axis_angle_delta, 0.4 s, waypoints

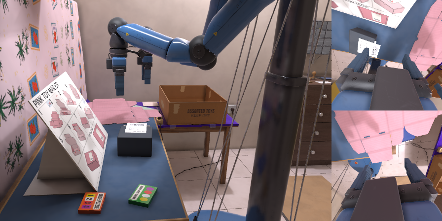R 377 -424 180, 0 0 -100, 0 -100 0, 94. L 529 -86 214, 0 0 -100, 0 -100 0, 94. Base. Camera 580 972 467, -21 -93 -30, -98 21 3

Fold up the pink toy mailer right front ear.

right position: 0.0 0.0 0.0
left position: 0.0 0.0 0.0
base: -1.5 -7.9 -0.6
